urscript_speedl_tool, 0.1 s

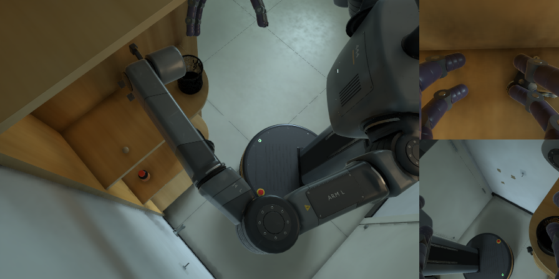R 42 568 477, 11 59 -80, -94 31 10, 151, tips 22 -87 176, 22 87 176, -22 87 176, -22 -87 176. L -224 811 458, -45 84 31, 73 15 67, 56, tips 22 38 176, 22 -38 176, -22 -37 176, -22 37 175. Camera 2005, 0 95 31, 100 0 0

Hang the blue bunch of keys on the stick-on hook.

speedl(in_tool([0.000, 0.000, 0.000, 0.00, 0.00, 0.00]), a=5) # right
rq_move(0) # right
set_thumb([0.000, 0.000, 0.000]) # right
set_index([0.000, 0.000, 0.000]) # right
set_middle([0.000, 0.000, 0.000]) # right
set_ring([0.000, 0.000, 0.000]) # right
speedl(in_tool([-0.031, -0.014, -0.017, 0.00, 0.00, 0.00]), a=5) # left
rq_move(160) # left
set_thumb([0.000, 0.000, 0.000]) # left
set_index([0.000, 0.000, 0.000]) # left
set_middle([0.000, 0.000, 0.000]) # left
set_ring([0.000, 0.000, 0.000]) # left
